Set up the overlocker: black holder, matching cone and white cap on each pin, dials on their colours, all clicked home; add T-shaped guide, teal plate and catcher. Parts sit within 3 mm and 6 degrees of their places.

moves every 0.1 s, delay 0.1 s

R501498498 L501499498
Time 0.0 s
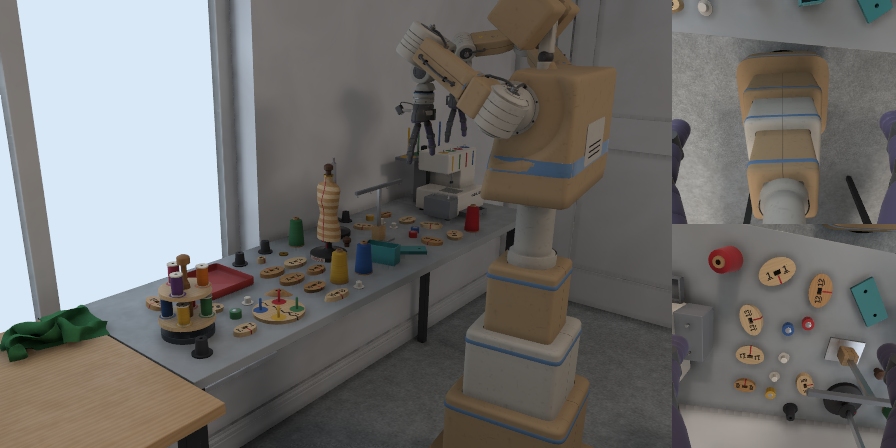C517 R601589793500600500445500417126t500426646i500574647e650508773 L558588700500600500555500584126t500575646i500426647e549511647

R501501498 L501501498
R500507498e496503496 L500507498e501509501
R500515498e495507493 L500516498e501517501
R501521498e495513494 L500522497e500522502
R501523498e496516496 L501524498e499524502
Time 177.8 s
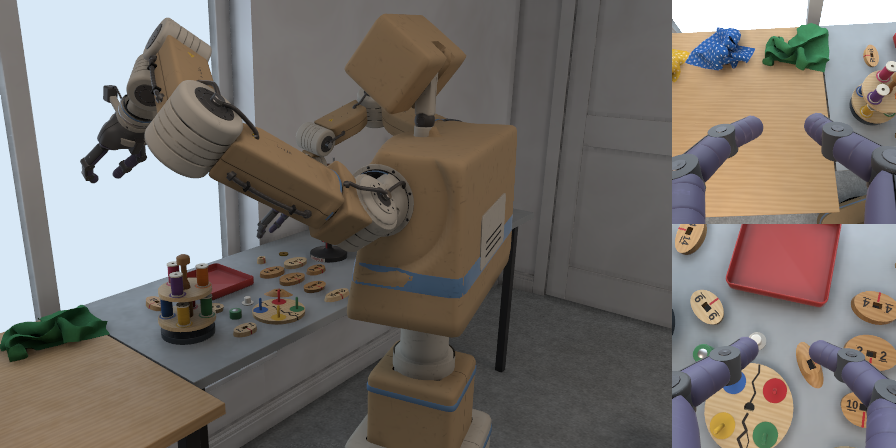C517 R450633653450581531552499586034t500474646i500525647e524548662 L397562523447571546566500575028t500522646i500478647e455530445

R488547491498507498500
R489546491498507498500
R490546491498506499500
R490543492499505499500
R491535493499504499500
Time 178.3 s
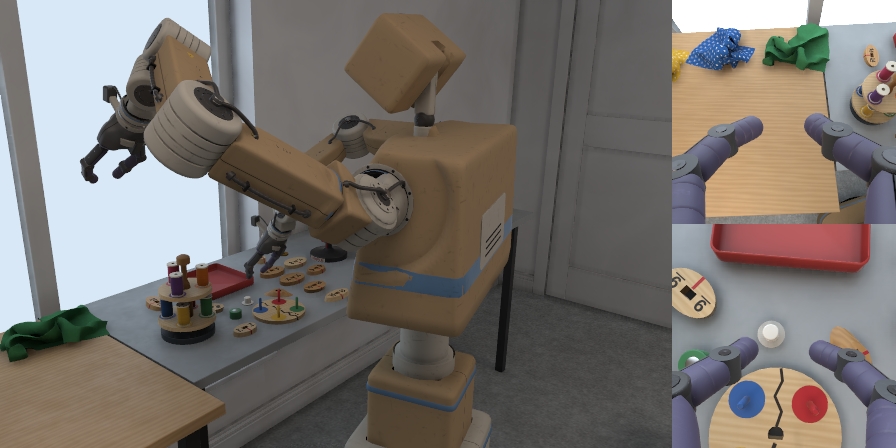C517 R443660648458584534563500578035t500474646i500525647e510566651 L397562523447571547566500575028t500522646i500478647e455530445

R494527495499503500500
R498514498
hold
R501499500500500500500
hold
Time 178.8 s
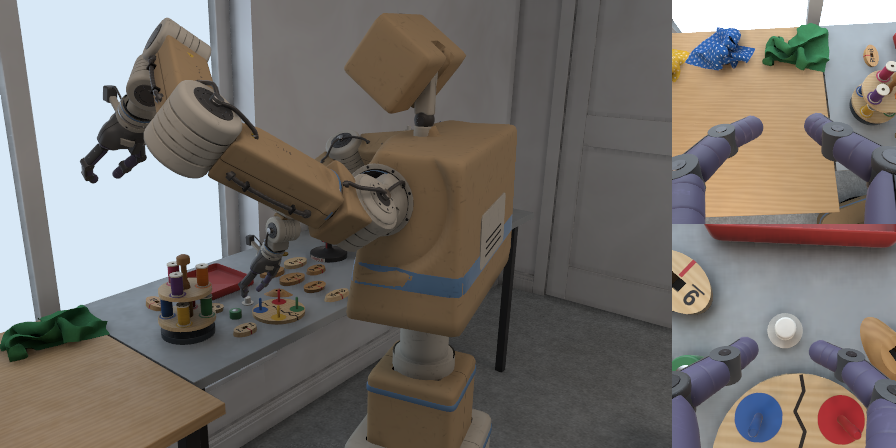C517 R441670646460585535565500576035t500474646i500525647e506576644 L397562523447571547566500575028t500522646i500478647e455530445

hold
R497506505
R494513509
R493515508
R495513506
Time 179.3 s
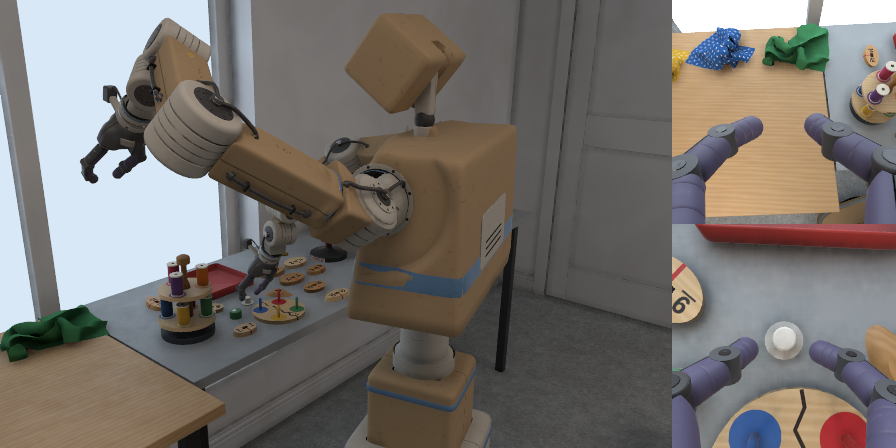C517 R439674648460585535566500576035t500474646i500525647e505578643 L397562523447571547566500575028t500522646i500478647e455530445

R499507503
R501500501
hold
hold
Rt500505500i500495500
hold
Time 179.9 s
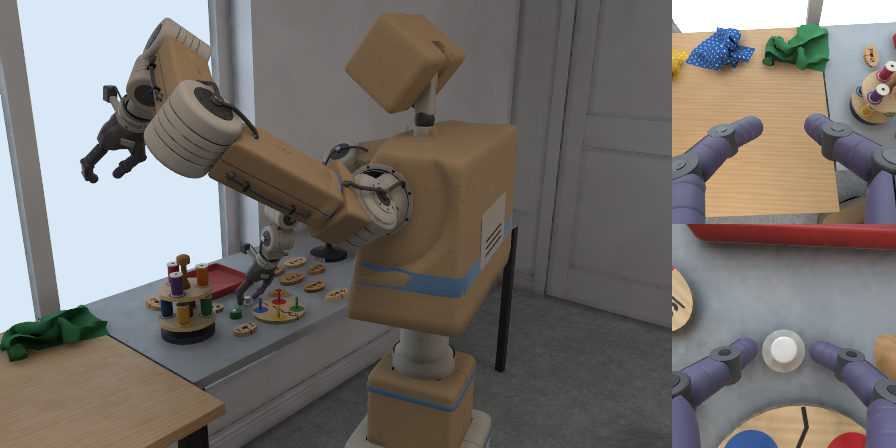C517 R437677649460585535565500576034t500474646i500525647e505582641 L397562523447571547566500575028t500522646i500478647e455530445

Rt500505500i500495500
Rt500505500i500495500
Rt500505500i500495500
Rt500505500i500495500
Rt500505500i500495500
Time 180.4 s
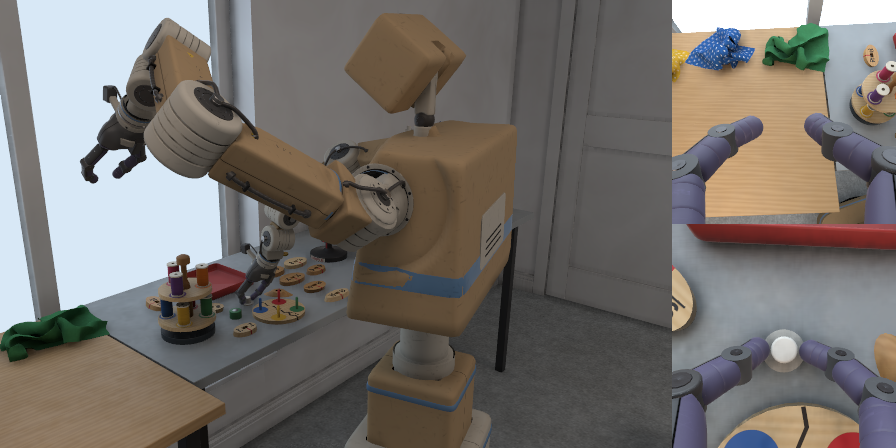C517 R437677649460585535565500576020t500482646i500518647e505582641 L397562523447571547566500575028t500522646i500478647e455530445

Rt500505500i500498500
Rt500505498i500492497
Rt500510495i500483492
R501497500t500514493i500476488
R502487501
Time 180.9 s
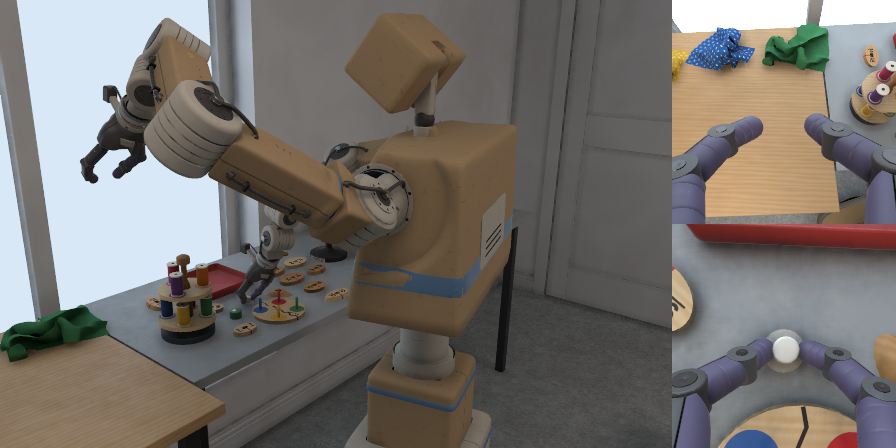C517 R437677649460585535565500576014t500486646i500517647e505582641 L397562523447571547566500575028t500522646i500478647e455530445

R503476503i500477489
R506466509500499500500
R510459516500497500500
R512455520500497500500
R514455523500497500500
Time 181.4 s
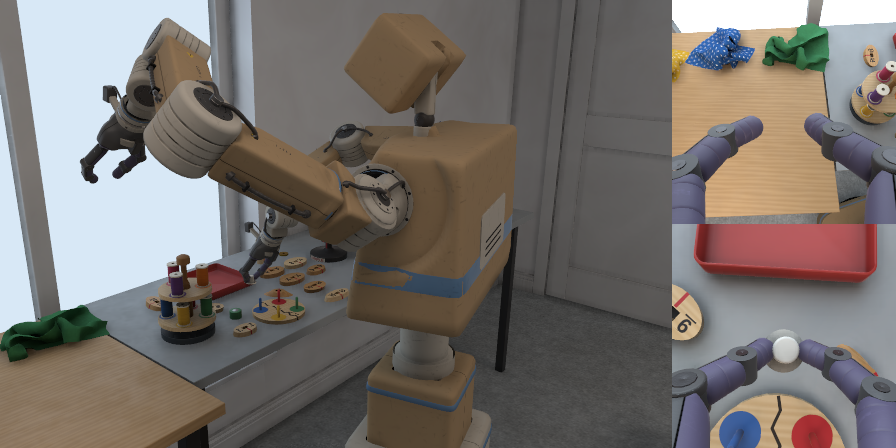C517 R440661654459585534563500577014t500486646i500517647e508571649 L397562523447571547566500575028t500522646i500478647e455530445

R515456524500497500500
R515457525499496500500
R516458526500496499500
R516458526500496499500e526473515
R516458526500497500500
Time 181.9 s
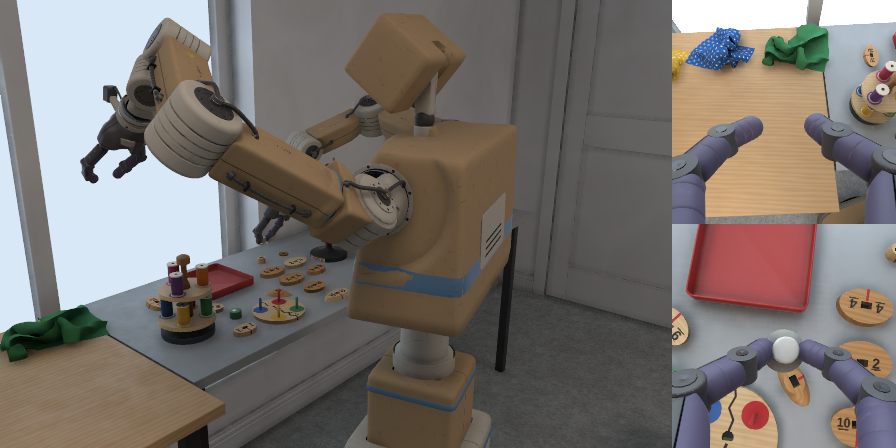C517 R447640666457585531558500581014t500486646i500517647e522554662 L397562523447571547566500575028t500522646i500478647e455530445

R516458527500497500500
R516460526500496500500
R515459526500496500500
R516459527500496500500
R516459527500497500500
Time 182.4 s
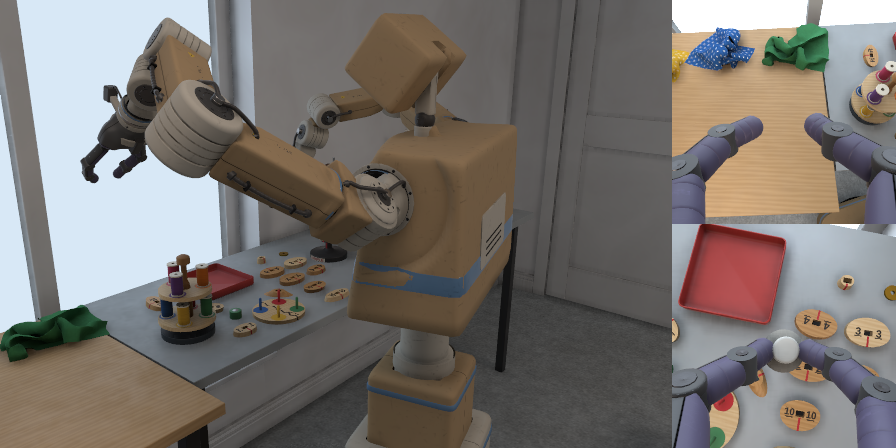C517 R456615682454585527551500586014t500486646i500517647e539543669 L397562523447571547566500575028t500522646i500478647e455530445

R516459527500497499500
R516458527500497499500
R516461526500497500500
R515464525500497500500
R513469522
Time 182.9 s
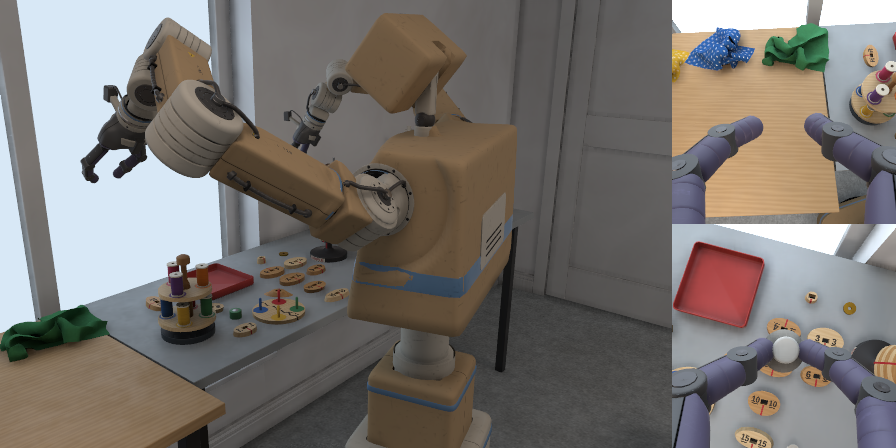C517 R464594697453585524546500589014t500486646i500517647e550536670 L397562523447571547566500575028t500522646i500478647e455530445

R510477516501499500500
R506489508
R503496502500500500500
hold
hold
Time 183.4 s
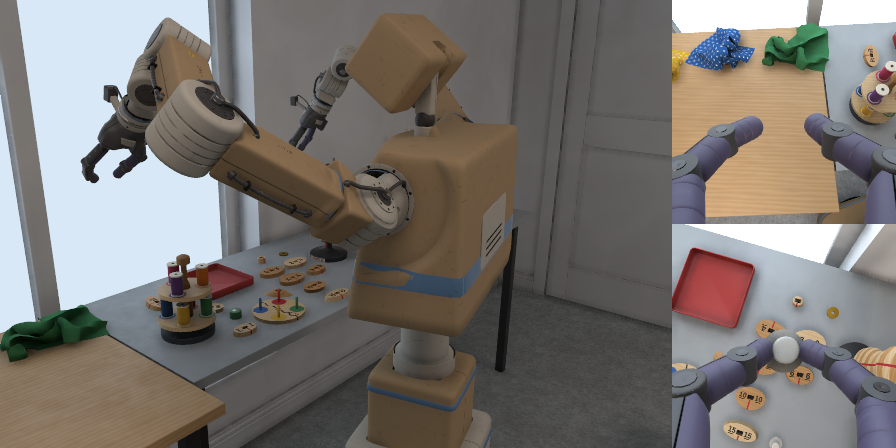C517 R467586703452585523544500590014t500486646i500517647e552533669 L397562523447571547566500575028t500522646i500478647e455530445

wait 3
R500499498
hold
R501499499
hold
hold
B500499500
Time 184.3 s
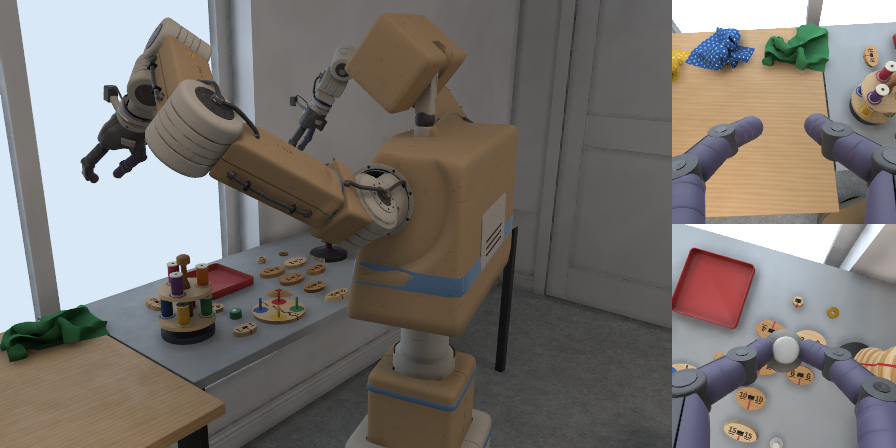C517 R467586703453585523544500590014t500486646i500517647e552533669 L397562523447571547566500575028t500522646i500478647e455530445

B499497500
B499493500
B499488500
B498484500
B497481500
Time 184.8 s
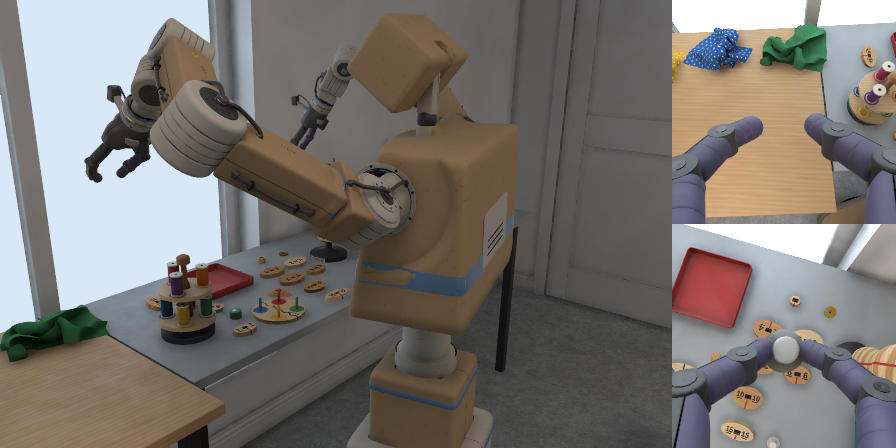C517 R469586705453585524544500590014t500486646i500517647e554533672 L398562525447571547566500575028t500522646i500478647e457530447

B496477500
B496473500
B495469500
B495466500
B495463499
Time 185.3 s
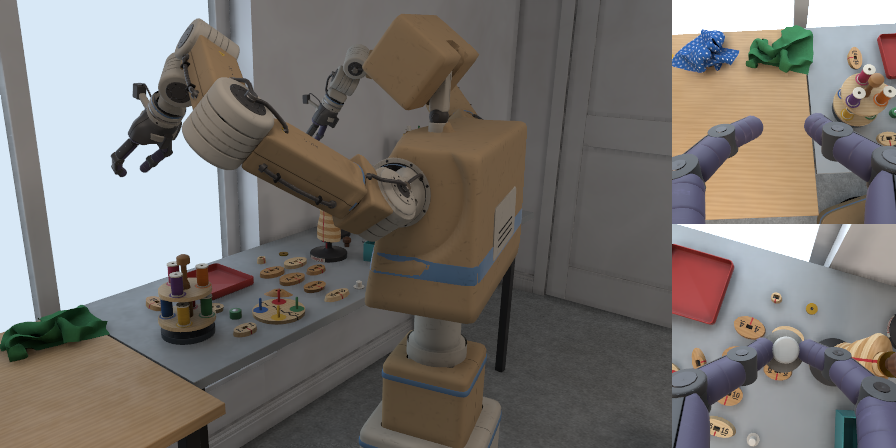C517 R477586716453585524544500590014t500486646i500517647e562533683 L406562536447571547566500575028t500522646i500478647e465530459

B494459499
B493457500
B493453500
B492450500
B492447500
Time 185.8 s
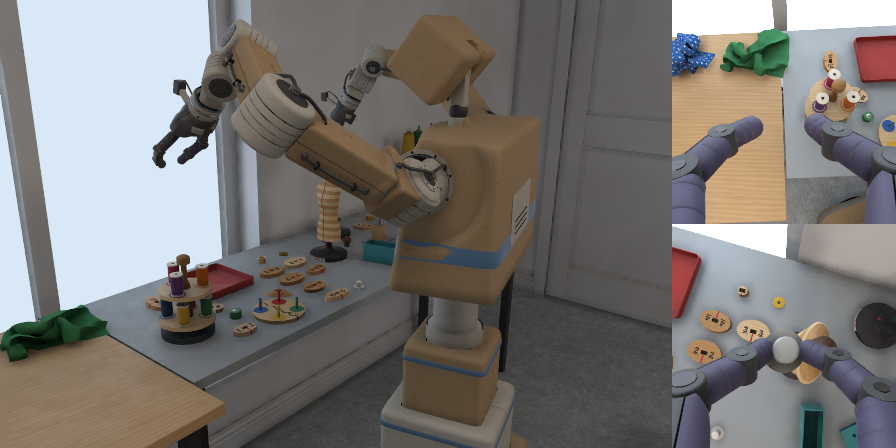C517 R488586733453585523545500590014t500486646i500517647e575533702 L418562554447571547566500575028t500522646i500478647e478530478

B492444499
B491442499
B491441500
B491438500
B490437500
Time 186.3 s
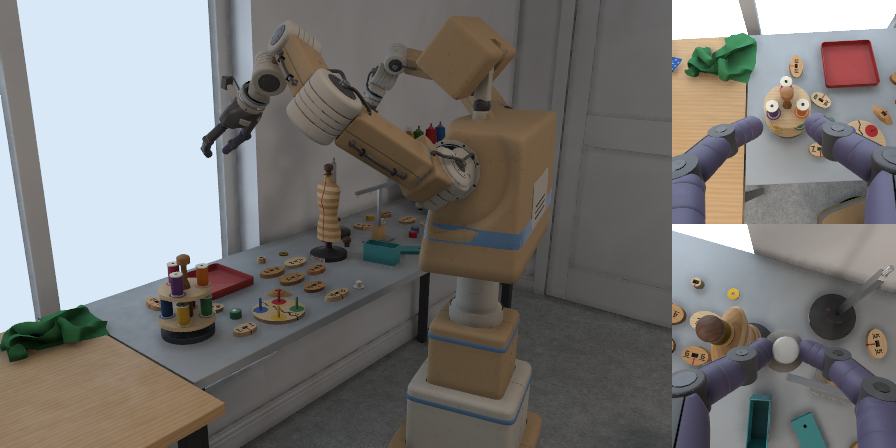C517 R506586759453585524545500589014t500486646i500517647e593533728 L436562579447571547566500575028t500522646i500478647e496530504

B490436499
B490434499
B490433500
B490432500
B490431499
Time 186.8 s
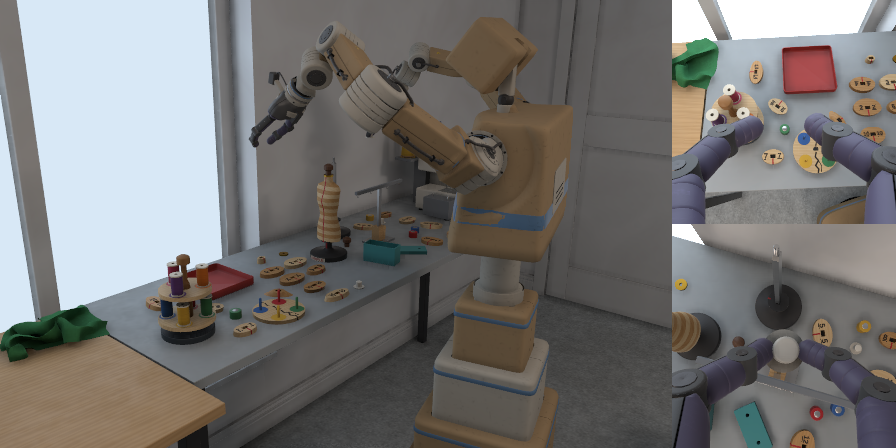C517 R529586792453585524545500589014t500486646i500517647e614533758 L458562612447571547566500575028t500522646i500478647e516530534

B489431499
B489430500
B490430500
B490431500
B490432500
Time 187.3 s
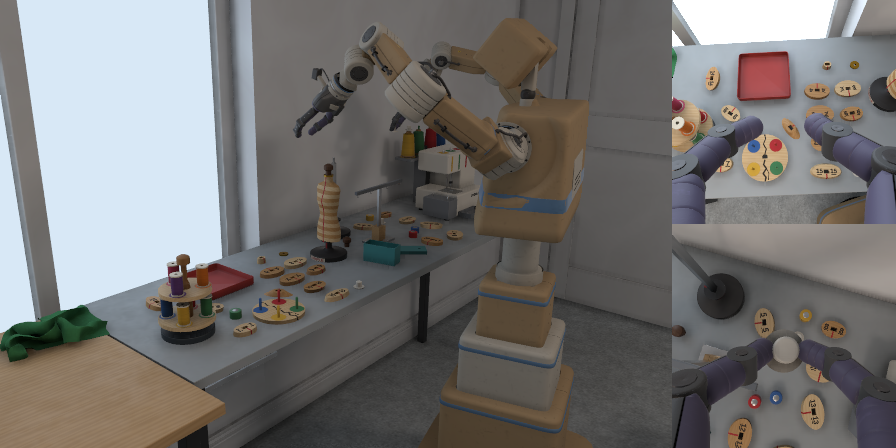C517 R552586824453585524545500589014t500486646i500517647e637533790 L481562644447571547566500575028t500522646i500478647e539530566

B490432499
B489432499
B490435500
B490435500
B490437499
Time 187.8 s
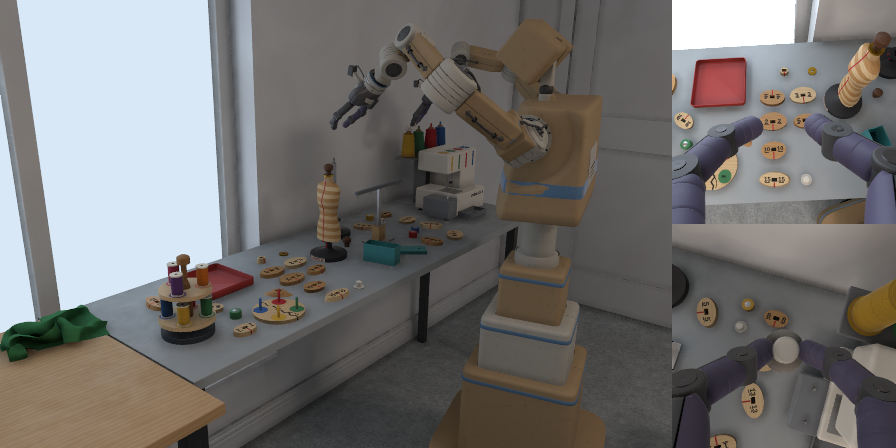C517 R574586855453585524545500589014t500486646i500517647e659533821 L503562676447571547566500575028t500522646i500478647e560530597

B491438499
B492441500
B491443500
B491446500
B492449500
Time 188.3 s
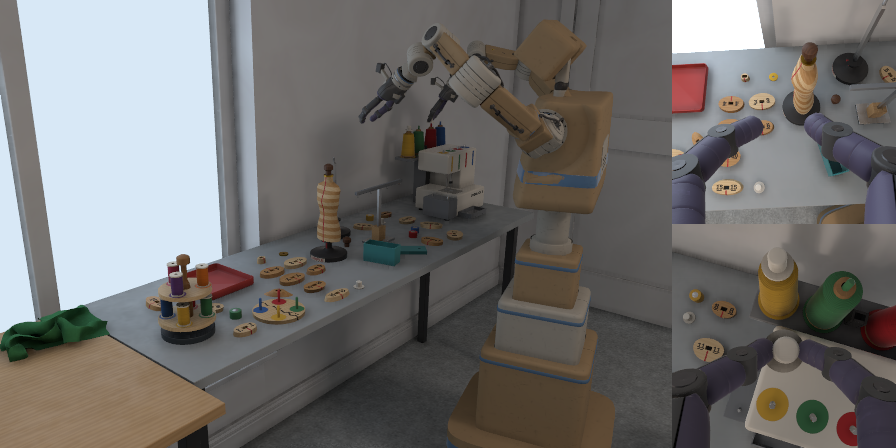C517 R594586884453585524545500589014t500486646i500517647e678533849 L522562704447571547566500575028t500522646i500478647e580530625

B493450500
B494454500
B493456499
B493459499
B495464500
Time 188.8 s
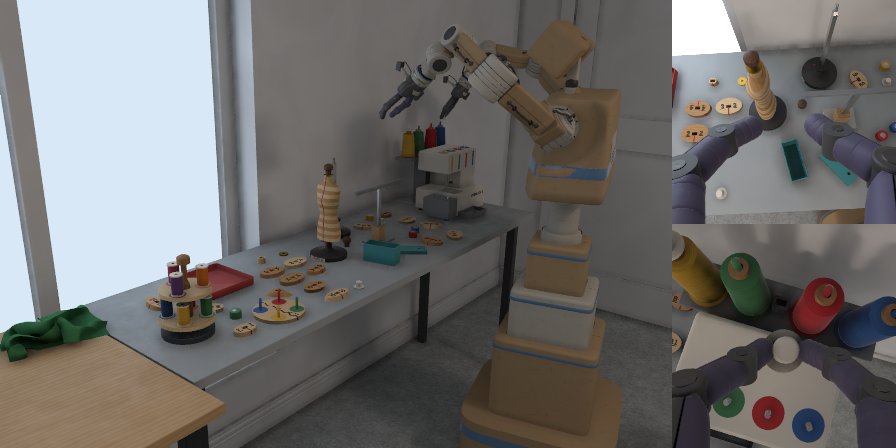C517 R609586906453585524545500589014t500486646i500517647e694533871 L538562726447571547567500575028t500522646i500478647e595530647

B495467500
B495470500
B496473500
B497477500
B497481500
